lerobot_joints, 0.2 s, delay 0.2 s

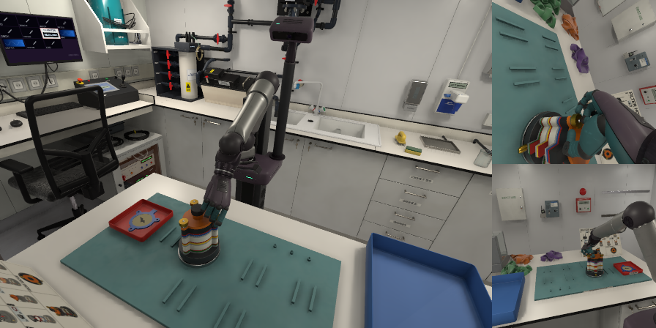R joints -52 29 -43 92 25 27 -37, 610 168 158, 16 -30 -94, 85 53 -2, 20, tips 17 22 106, 17 72 107, 6 43 74, -10 40 66, -21 39 60. Torso joints 695. Base. Camera 1087 473 661, -81 -35 -47, -43 90 6
{"j1.pos": -52.0, "j2.pos": 28.9, "j3.pos": -43.2, "j4.pos": 92.2, "j5.pos": 24.9, "j6.pos": 27.1, "j7.pos": -37.3, "grip.pos": 21, "thumb_x.pos": 16.5, "thumb_y.pos": 22.2, "thumb_z.pos": 106.1, "index_x.pos": 17.0, "index_y.pos": 71.6, "index_z.pos": 107.4, "middle_x.pos": 6.4, "middle_y.pos": 43.4, "middle_z.pos": 73.8, "ring_x.pos": -9.8, "ring_y.pos": 40.4, "ring_z.pos": 66.3, "little_x.pos": -21.4, "little_y.pos": 38.8, "little_z.pos": 59.5, "t1.pos": 694.8, "forward.pos": 0.0, "left.pos": 0.0, "turn_left.pos": 0.0}

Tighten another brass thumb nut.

{"j1.pos": -23.7, "j2.pos": 24.0, "j3.pos": -15.2, "j4.pos": 91.4, "j5.pos": 43.5, "j6.pos": 33.4, "j7.pos": -86.3, "grip.pos": 20, "thumb_x.pos": 16.5, "thumb_y.pos": 22.6, "thumb_z.pos": 106.1, "index_x.pos": 17.0, "index_y.pos": 70.6, "index_z.pos": 107.4, "middle_x.pos": 6.4, "middle_y.pos": 43.4, "middle_z.pos": 73.9, "ring_x.pos": -9.8, "ring_y.pos": 40.4, "ring_z.pos": 66.4, "little_x.pos": -21.3, "little_y.pos": 38.8, "little_z.pos": 59.5, "t1.pos": 694.9, "forward.pos": -0.1, "left.pos": 0.0, "turn_left.pos": 0.0}
